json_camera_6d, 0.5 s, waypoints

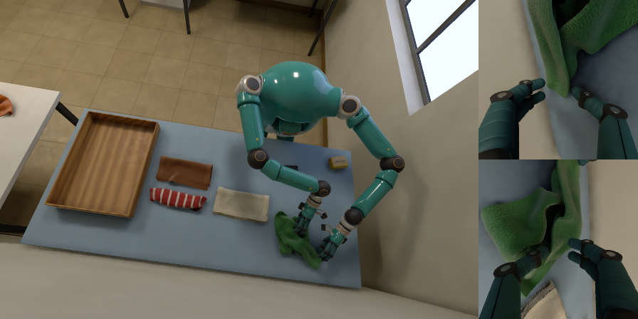R 275 321 1030, -32 84 43, -21 38 -90, 29, tips 0 -24 146, 12 23 146, -12 23 146. L 388 443 1032, -49 82 30, 27 -19 95, 40, tips 0 29 145, 12 -28 147, -12 -28 147. Base. Camera 1117, 10 -37 -92
{"right": {"position": [0.275, 0.321, 1.030], "rotation": [0.923, 0.381, -0.053, -0.209, 0.382, -0.900], "gripper": 0.029, "thumb": [0.000, -0.024, 0.146], "index": [0.012, 0.023, 0.146], "middle": [-0.012, 0.023, 0.146]}, "left": {"position": [0.388, 0.443, 1.032], "rotation": [-0.828, -0.546, 0.125, 0.266, -0.188, 0.945], "gripper": 0.040, "thumb": [0.000, 0.029, 0.145], "index": [0.012, -0.028, 0.147], "middle": [-0.012, -0.028, 0.147]}, "base": [0.000, 0.000, 0.000]}

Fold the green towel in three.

{"right": {"position": [0.268, 0.339, 1.040], "rotation": [0.923, 0.380, -0.054, -0.209, 0.381, -0.900], "gripper": 0.030, "thumb": [0.000, -0.024, 0.146], "index": [0.012, 0.023, 0.147], "middle": [-0.012, 0.023, 0.147]}, "left": {"position": [0.380, 0.447, 1.032], "rotation": [-0.828, -0.546, 0.124, 0.266, -0.188, 0.946], "gripper": 0.040, "thumb": [0.000, 0.029, 0.146], "index": [0.012, -0.028, 0.147], "middle": [-0.012, -0.027, 0.146]}, "base": [0.000, 0.000, 0.000]}
